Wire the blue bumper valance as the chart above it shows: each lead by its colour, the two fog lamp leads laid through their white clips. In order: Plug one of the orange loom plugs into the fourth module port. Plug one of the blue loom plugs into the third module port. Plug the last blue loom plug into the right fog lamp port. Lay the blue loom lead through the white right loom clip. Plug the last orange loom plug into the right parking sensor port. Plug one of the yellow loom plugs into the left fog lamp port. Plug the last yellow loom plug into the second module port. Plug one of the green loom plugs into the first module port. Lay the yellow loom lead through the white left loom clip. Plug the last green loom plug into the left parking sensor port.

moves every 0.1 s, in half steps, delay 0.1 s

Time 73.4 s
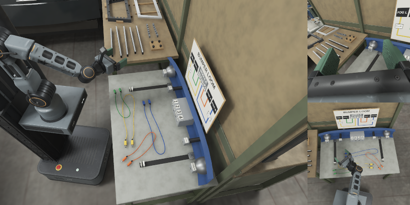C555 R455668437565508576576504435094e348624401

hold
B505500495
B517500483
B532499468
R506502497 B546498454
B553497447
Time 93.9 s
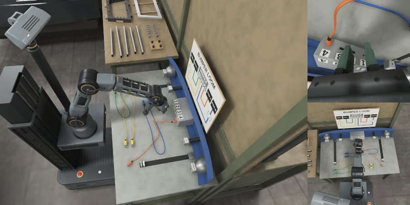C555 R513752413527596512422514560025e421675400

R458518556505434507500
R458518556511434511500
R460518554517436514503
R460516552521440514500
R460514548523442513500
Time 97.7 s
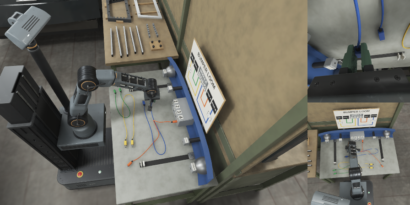C555 R501756431513598516401513502013e419674404

R529490459466544466500
R527492459466544464500
R527494461464542464500
R527496461464540462500
R524498462464538460500
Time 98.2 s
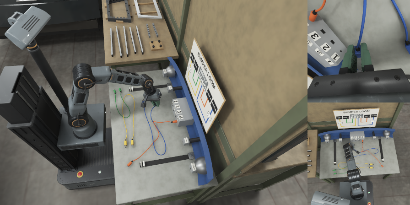C555 R508753420542587475417548529013e416673406

R524498462464536458500
R524498464465532456500
R522500464465530454500
R520500468463526452500
R519498470463524450500
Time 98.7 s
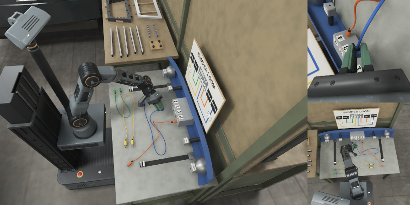C555 R514753411558552438454584528013e423678412

R517498470466522448500
R517498472468518448500
R515498477471512456500
R510498481478508465500
R505500489486504480500
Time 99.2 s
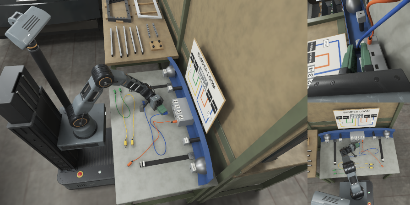C555 R519752405561508421496600506013e435687418

R500502496495502493500
hold
hold
R508518501
R516536502
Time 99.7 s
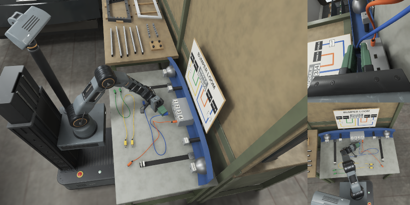C555 R519753404560504420499600504013e437689419

R522546502
R524544505
R525530507
R524514505
R514502502
